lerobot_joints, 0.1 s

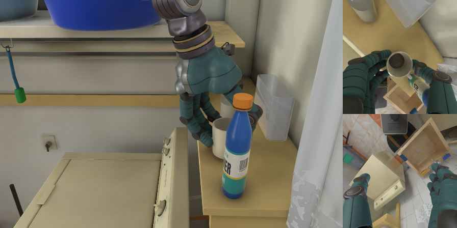R joints -37 36 -5 80 -14 76 -53, 640 106 233, 0 0 -100, 0 100 0, 202, tips 0 -119 232, 37 116 235, 0 116 235, -37 116 235. L joints 41 26 -42 80 27 40 95, 307 1026 75, 18 34 -92, 98 6 21, 74, tips 0 48 231, 37 -39 233, 0 -55 235, -37 -41 233. Torso joints 432. Camera 659 515 425, -67 60 -44, 67 74 -1
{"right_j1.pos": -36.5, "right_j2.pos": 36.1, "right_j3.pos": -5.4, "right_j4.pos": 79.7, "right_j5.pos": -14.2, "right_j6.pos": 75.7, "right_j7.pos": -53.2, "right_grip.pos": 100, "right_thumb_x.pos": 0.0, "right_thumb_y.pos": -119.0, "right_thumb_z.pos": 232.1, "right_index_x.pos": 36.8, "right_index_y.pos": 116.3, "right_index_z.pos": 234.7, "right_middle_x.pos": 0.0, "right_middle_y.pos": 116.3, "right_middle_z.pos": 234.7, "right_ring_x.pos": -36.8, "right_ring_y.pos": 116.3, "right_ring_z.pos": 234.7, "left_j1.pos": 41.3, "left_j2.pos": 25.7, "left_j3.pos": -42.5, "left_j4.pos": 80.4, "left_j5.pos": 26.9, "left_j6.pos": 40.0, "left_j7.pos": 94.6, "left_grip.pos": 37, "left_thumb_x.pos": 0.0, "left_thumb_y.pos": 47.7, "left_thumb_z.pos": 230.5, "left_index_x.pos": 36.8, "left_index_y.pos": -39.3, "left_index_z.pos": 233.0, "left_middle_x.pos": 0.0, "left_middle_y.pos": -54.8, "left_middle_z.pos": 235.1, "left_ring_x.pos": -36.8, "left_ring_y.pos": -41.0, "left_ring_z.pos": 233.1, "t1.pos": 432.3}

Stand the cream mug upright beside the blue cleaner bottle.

{"right_j1.pos": -36.5, "right_j2.pos": 35.9, "right_j3.pos": -5.4, "right_j4.pos": 79.9, "right_j5.pos": -14.2, "right_j6.pos": 75.6, "right_j7.pos": -53.2, "right_grip.pos": 100, "right_thumb_x.pos": 0.0, "right_thumb_y.pos": -119.0, "right_thumb_z.pos": 232.1, "right_index_x.pos": 36.8, "right_index_y.pos": 116.3, "right_index_z.pos": 234.7, "right_middle_x.pos": 0.0, "right_middle_y.pos": 116.3, "right_middle_z.pos": 234.7, "right_ring_x.pos": -36.8, "right_ring_y.pos": 116.3, "right_ring_z.pos": 234.7, "left_j1.pos": 41.6, "left_j2.pos": 26.3, "left_j3.pos": -42.2, "left_j4.pos": 80.3, "left_j5.pos": 27.2, "left_j6.pos": 40.3, "left_j7.pos": 94.6, "left_grip.pos": 29, "left_thumb_x.pos": 0.0, "left_thumb_y.pos": 24.5, "left_thumb_z.pos": 224.5, "left_index_x.pos": 36.9, "left_index_y.pos": -32.1, "left_index_z.pos": 231.6, "left_middle_x.pos": 0.0, "left_middle_y.pos": -28.3, "left_middle_z.pos": 230.0, "left_ring_x.pos": -36.9, "left_ring_y.pos": -32.4, "left_ring_z.pos": 231.2, "t1.pos": 432.3}
